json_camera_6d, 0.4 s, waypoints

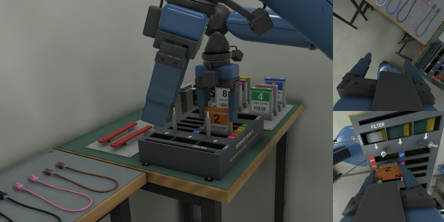R 128 7 817, 7 95 29, -83 -10 54, 70. L -5 -12 437, -27 90 33, 16 -29 94, 94. Base. Camera 352, -7 -95 -29
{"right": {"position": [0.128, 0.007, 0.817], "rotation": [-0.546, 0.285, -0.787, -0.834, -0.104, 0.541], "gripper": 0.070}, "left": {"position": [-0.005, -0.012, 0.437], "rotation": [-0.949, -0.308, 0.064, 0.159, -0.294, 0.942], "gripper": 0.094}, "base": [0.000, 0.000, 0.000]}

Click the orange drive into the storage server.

{"right": {"position": [0.129, 0.027, 0.823], "rotation": [-0.546, 0.285, -0.788, -0.835, -0.105, 0.541], "gripper": 0.060}, "left": {"position": [-0.006, -0.012, 0.437], "rotation": [-0.950, -0.305, 0.069, 0.162, -0.293, 0.942], "gripper": 0.094}, "base": [0.000, 0.000, 0.000]}
